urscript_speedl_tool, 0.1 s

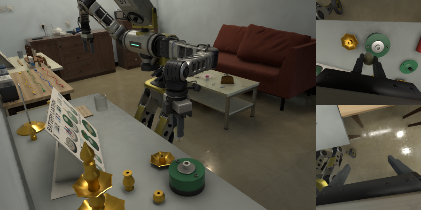R -512 339 1791, 0 100 0, -60 0 80, 110. L 41 419 723, -1 100 1, 39 2 -92, 26. Base. Camera 614, -2 41 91, 100 6 0

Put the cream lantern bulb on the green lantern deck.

speedl(in_tool([0.000, 0.000, 0.000, 0.00, 0.00, 0.00]), a=5) # right
rq_move(0) # right
speedl(in_tool([0.017, 0.126, 0.136, 0.02, 0.00, -0.60]), a=5) # left
rq_move(255) # left
set_base([0.000, 0.000, 0.00])
